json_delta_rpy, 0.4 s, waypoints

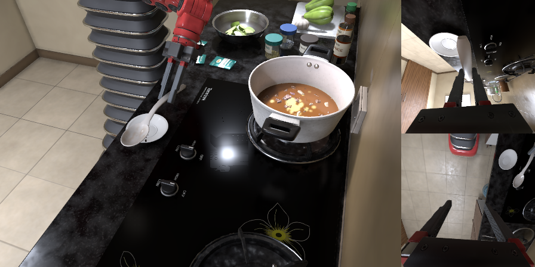R 601 116 380, 0 0 -100, 0 100 0, 80. L 400 427 119, 70 -11 -71, 15 99 0, 18. Camera 1010 768 665, -66 -27 -70, -34 94 -4

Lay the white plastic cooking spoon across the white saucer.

{"right": {"position": {"x": -0.2, "y": 0.1, "z": 0.3}, "rotation": {"roll": 0.1, "pitch": -0.1, "yaw": 0.0}}, "left": {"position": {"x": -11.8, "y": -53.4, "z": -53.5}, "rotation": {"roll": 0.2, "pitch": -0.1, "yaw": -5.5}, "grip": 0.00}}
